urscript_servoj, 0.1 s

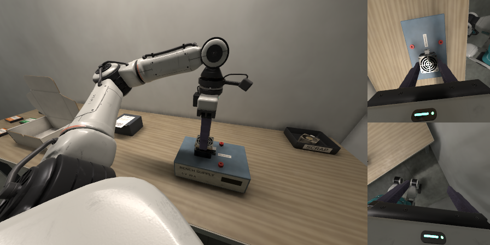R joints -15 142 39 82 -41 105 -155, 397 -314 306, 0 0 -100, 0 -100 0, 128. L joints 127 64 -103 113 113 -103 -3, 377 305 137, 0 0 -100, -79 -62 0, 59. Torso joints 206. Base. Head 54 30. Camera 123 74 400, 50 70 -50, 81 -58 0
servoj([-0.2684, 2.4818, 0.6731, 1.4305, -0.7087, 1.8406, -2.7120]) # right
rq_move(0) # right
servoj([2.2238, 1.1191, -1.7957, 1.9648, 1.9718, -1.8040, -0.0458]) # left
rq_move(138) # left
set_torso([0.206])
set_base([0.000, 0.000, 0.0000])
set_head([0.9506, 0.5277])

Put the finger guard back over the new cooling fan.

servoj([2.2153, 1.1242, -1.7982, 1.9739, 1.9634, -1.7947, -0.0436]) # left
rq_move(149) # left
